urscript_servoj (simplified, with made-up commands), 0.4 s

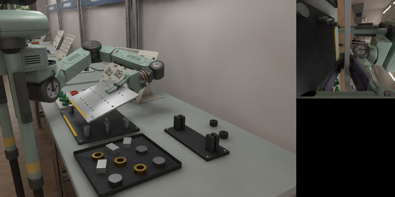R joints -26 108 99 103 10 115 23, 458 -151 998, -93 23 -30, -29 8 96, 6. Torso joints 614. Base. Camera -142 -1000 1305, 66 68 -31, 72 -70 0
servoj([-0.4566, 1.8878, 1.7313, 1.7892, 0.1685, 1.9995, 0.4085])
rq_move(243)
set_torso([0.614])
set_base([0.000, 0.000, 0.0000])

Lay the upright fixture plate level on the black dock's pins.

servoj([-0.3515, 2.0492, 2.1472, 1.8094, 0.0939, 2.0085, 0.7748])
rq_move(255)
set_base([0.000, 0.000, -0.0001])
